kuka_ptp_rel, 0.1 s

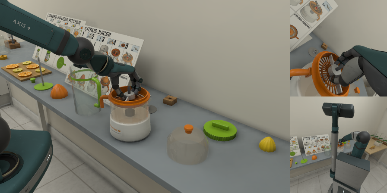R joints -39 -14 137 6 -6, 386 280 1001, 22 10 -97, 70 68 23, 29, tips 15 23 124, 23 68 125, 6 66 125. Torso joints 521. Base. Camera 516 -548 1398, -8 89 -44, 100 9 -1

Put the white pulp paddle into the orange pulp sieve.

GRIP(33.0)
SET_thumb({thumb_x 0.0, thumb_y -2.3, thumb_z 0.0})
SET_index({index_x 0.0, index_y 2.2, index_z 0.0})
SET_middle({middle_x 0.1, middle_y 2.1, middle_z 0.1})
